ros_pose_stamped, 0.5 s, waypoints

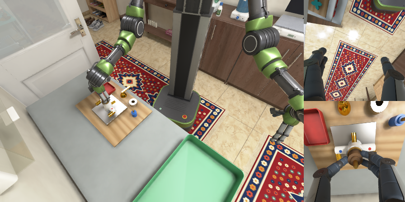R 611 -310 138, 0 0 -100, 32 95 0, 26, tips 0 -22 145, 12 22 147, -12 21 146. L 442 593 139, 0 0 -100, -100 0 0, 126, tips 0 75 145, 12 -74 147, -12 -74 147. Base. Camera 973 209 828, -53 -28 -80, -41 91 -5
right_pose: {position: {x: 0.6112, y: -0.3097, z: 0.1381}, orientation: {x: -0.162, y: -0.987, z: -0.001, w: 0.002}}
right_gripper: {position: 0.0263}
right_thumb: {thumb_x: 0.0000, thumb_y: -0.0216, thumb_z: 0.1448}
right_index: {index_x: 0.0115, index_y: 0.0224, index_z: 0.1467}
right_middle: {middle_x: -0.0115, middle_y: 0.0213, middle_z: 0.1461}
left_pose: {position: {x: 0.4421, y: 0.5935, z: 0.1392}, orientation: {x: 0.707, y: -0.707, z: 0.000, w: 0.001}}
left_gripper: {position: 0.1261}
left_thumb: {thumb_x: 0.0000, thumb_y: 0.0752, thumb_z: 0.1454}
left_index: {index_x: 0.0115, index_y: -0.0741, index_z: 0.1465}
left_middle: {middle_x: -0.0115, middle_y: -0.0741, middle_z: 0.1465}
base: {forward: 0.0000, left: 0.0000, turn_left: 0.000}

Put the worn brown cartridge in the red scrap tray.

right_pose: {position: {x: 0.5771, y: -0.3425, z: 0.1604}, orientation: {x: -0.162, y: -0.987, z: -0.001, w: 0.002}}
right_gripper: {position: 0.0111}
right_thumb: {thumb_x: 0.0000, thumb_y: -0.0112, thumb_z: 0.1412}
right_index: {index_x: 0.0115, index_y: 0.0119, index_z: 0.1434}
right_middle: {middle_x: -0.0115, middle_y: 0.0142, middle_z: 0.1442}
left_pose: {position: {x: 0.4418, y: 0.5933, z: 0.1399}, orientation: {x: 0.707, y: -0.707, z: 0.000, w: 0.000}}
base: {forward: 0.0000, left: -0.0002, turn_left: 0.000}
